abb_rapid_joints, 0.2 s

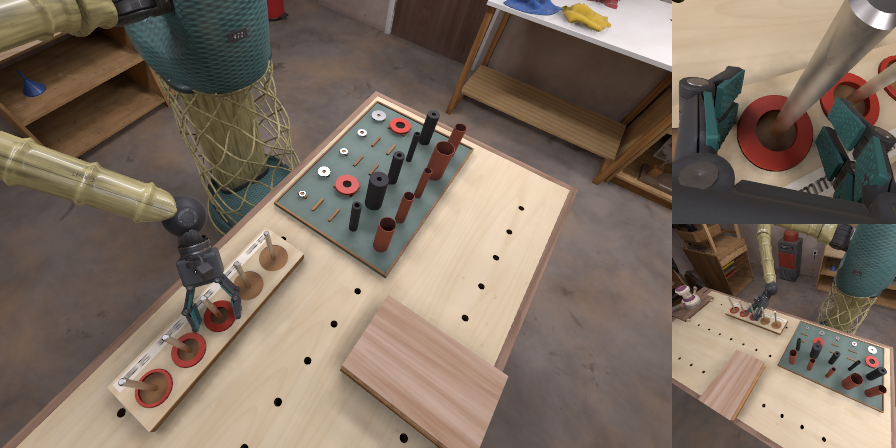R joints 119 58 31 116 -151 -53 -70, 771 -440 957, 69 -26 -68, -35 -94 0, 78. Torso joints 739. Base. Camera 1072 -382 1697, -37 35 -86, 63 78 4
MoveAbsJ [119.3,58.1,30.5,116.4,-150.8,-53.3,-70.5], vmax, fine, tool0;
g_MoveTo 77.7;
Set_torso [738.9];
Set_base [0.0,0.0,0.0];

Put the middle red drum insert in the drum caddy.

MoveAbsJ [119.3,57.9,30.5,116.3,-150.6,-53.2,-70.6], vmax, fine, tool0;
g_MoveTo 84.5;
